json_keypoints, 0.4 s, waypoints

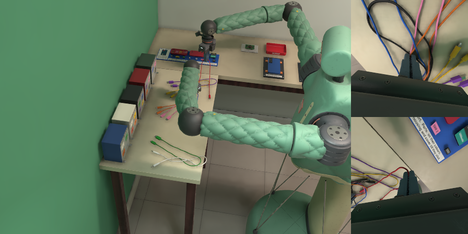R 629 -580 95, 0 0 -100, -47 -88 0, 2. L 684 -293 19, 0 0 -100, 84 -55 0, 3. Base. Camera 519 1299 1366, 11 -72 -68, -99 -16 1
{"right": {"points": [629.2, -580.3, 215.3, 633.8, -570.7, 95.3, 623.4, -590.0, 95.3]}, "left": {"points": [684.1, -292.7, 139.0, 693.8, -299.6, 19.0, 674.8, -287.1, 18.9]}, "base": [0.0, 0.0, 0.000]}

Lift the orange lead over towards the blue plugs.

{"right": {"points": [629.4, -580.5, 215.2, 633.5, -571.6, 95.1, 624.0, -589.2, 95.2]}, "left": {"points": [684.3, -282.3, 139.5, 692.9, -288.4, 19.5, 675.9, -277.3, 19.5]}}
